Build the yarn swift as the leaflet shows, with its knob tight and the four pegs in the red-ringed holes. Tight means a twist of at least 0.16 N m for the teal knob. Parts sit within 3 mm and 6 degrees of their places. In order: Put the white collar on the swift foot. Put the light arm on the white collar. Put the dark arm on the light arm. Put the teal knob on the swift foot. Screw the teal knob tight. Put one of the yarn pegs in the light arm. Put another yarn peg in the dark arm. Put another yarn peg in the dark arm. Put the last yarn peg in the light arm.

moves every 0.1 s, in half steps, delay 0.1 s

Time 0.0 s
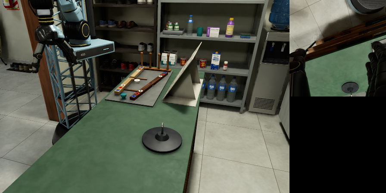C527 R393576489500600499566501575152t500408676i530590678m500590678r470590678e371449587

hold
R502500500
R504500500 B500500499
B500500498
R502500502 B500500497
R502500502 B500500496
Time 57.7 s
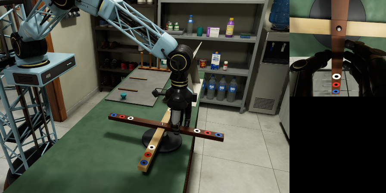C527 R532622425505600501534498594025t500475676i530522678m500523678r470523678e432499459

R500510500t500513496i500491497m500495498
R500498500
hold
hold
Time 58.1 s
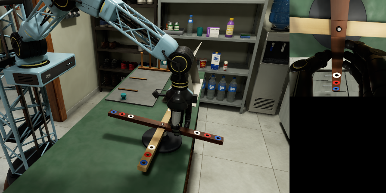C527 R532622425504600501534498594025t500475676i530522678m500523678r470523678e432499459

hold
hold
hold
R498496500
R498494500500502500500
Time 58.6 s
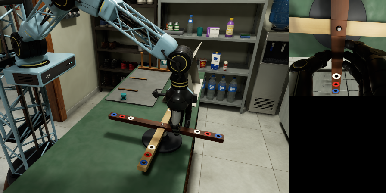C527 R532622425505600501534498594025t500474676i530522678m500523678r470523678e432499459

R498492498
R498496498
R498504500
R498508500
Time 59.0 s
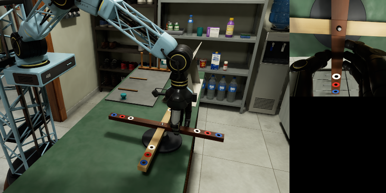C527 R532621424505600501535498594025t500474676i530522678m500523678r470523678e432499459

R500508500
R498510500
R498512500
R500498500
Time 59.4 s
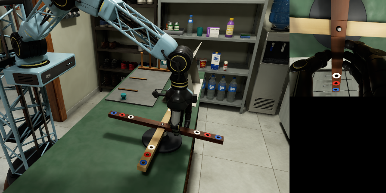C527 R532622424505600501535498594025t500474676i530522678m500523678r470523678e432500459

hold
R500496500500500500500
hold
hold
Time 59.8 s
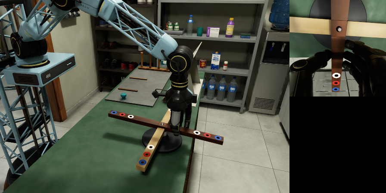C527 R532622424504600501535498594025t500474676i530522678m500523678r470523678e432499459

hold
R498498500
R498498500500502498500
R498494500498504496500
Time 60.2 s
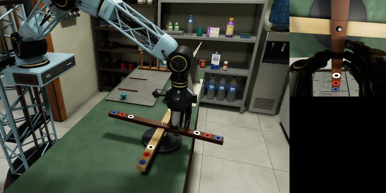C527 R532622424505600501535498593025t500474676i530522678m500523678r470523678e432499459

R496494500496504494500
R496494500496502494500
R498498500498502496500
R500504500
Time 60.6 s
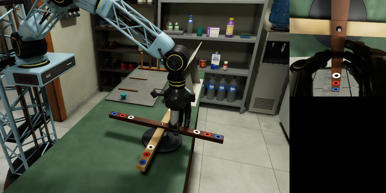C527 R531621424509600498537498593025t500474676i530522678m500523678r470523678e430496460

R500508500
R500508500
R500510500
R500510500
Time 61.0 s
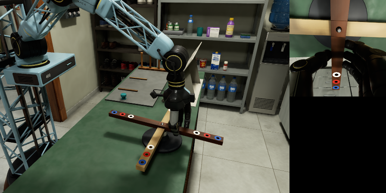C527 R532622424509600499538498593025t500474676i530522678m500523678r470523678e431497459

R500508500
R500498500500500500500
hold
hold
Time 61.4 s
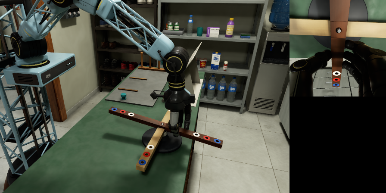C527 R532623424509600499538498593025t500474676i530522678m500523678r470523678e431497460

hold
hold
hold
R498494500
R498488500
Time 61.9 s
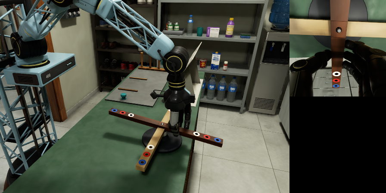C527 R531622424509600499538498593025t500474676i530522678m500523678r470523678e431496460

R500480500
R500476500
R500474500
R500478500
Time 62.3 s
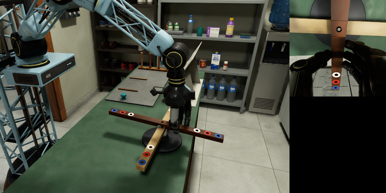C527 R532617424509600498538498593025t500474676i530522678m500523678r470523678e429494460

R500484500
R500490500
hold
hold
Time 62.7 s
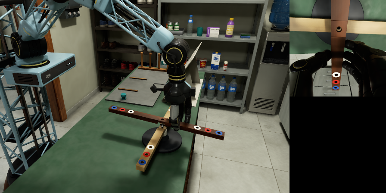C527 R532616424509600499538498593025t500474676i530522678m500523678r470523678e429493461

hold
R500500500
R498504500500500498500
R498506498500500496500
R498506498500500496500
R500506500
